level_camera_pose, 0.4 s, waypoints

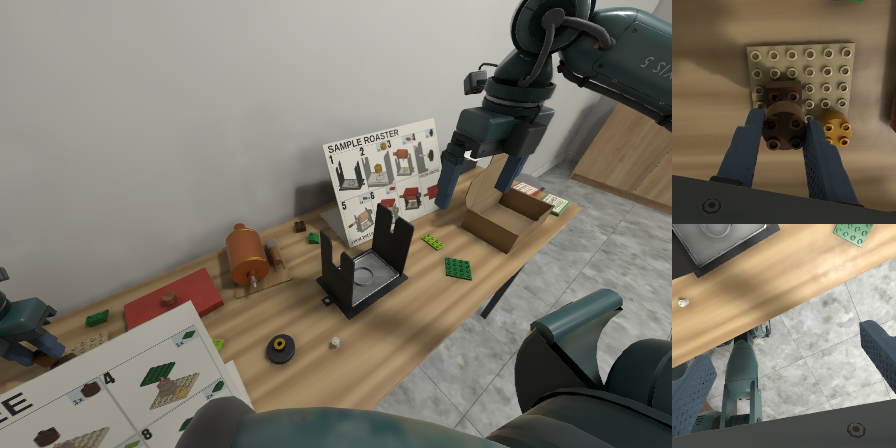R 213 218 333, 0 100 0, 93 0 37, 110. L -526 476 199, -1 100 -1, 94 1 34, 31. Base. Camera 549, 0 65 76, 100 0 0
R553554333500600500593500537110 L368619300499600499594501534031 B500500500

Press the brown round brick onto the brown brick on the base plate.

L368620300499600499594501534000
